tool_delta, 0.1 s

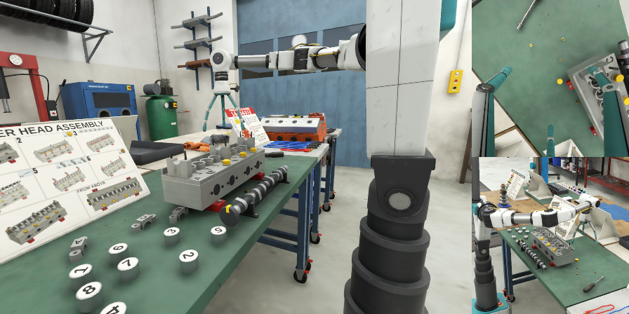R -59 107 1056, 0 100 0, 4 0 -100, 175, tips 0 -98 199, 84 47 201, -84 49 200. Base. Camera 1083, -1 23 97, 100 4 0

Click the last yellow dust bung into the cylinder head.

R500500500500500500499t500507500i494499499m505496499 B500500500
